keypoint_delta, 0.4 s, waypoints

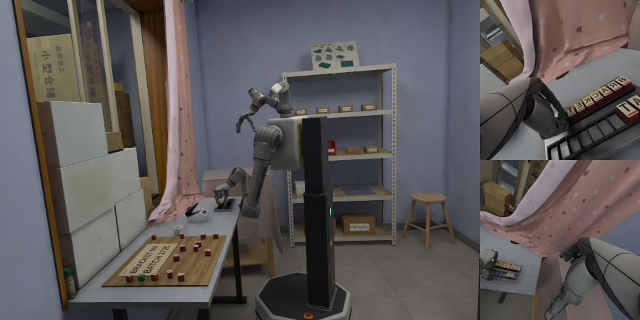R 34 114 2155, 0 100 0, -91 0 42, 104, tips 9 -10 133, 25 112 135, 7 113 135, -11 113 131. L -161 553 1972, -10 99 12, 99 11 -9, 7, tips 16 -34 134, 18 -67 135, 7 -48 68, -11 -47 60. Base. Camera 598, -1 14 99, 100 7 0

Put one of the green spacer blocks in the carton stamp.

R500500500t500500500 L487503517514500473528505472t500481494i502520493m500500500r500500500 B500500500
